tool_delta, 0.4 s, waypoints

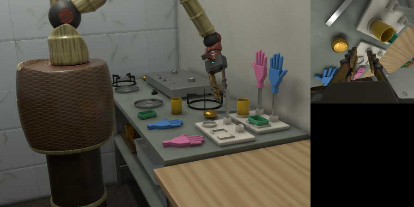R 274 386 1463, 4 82 -58, 74 -41 -53, 30. Base. Camera 1322, -1 27 96, 100 5 0

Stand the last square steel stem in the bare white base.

R565455495552533581500 B500500500
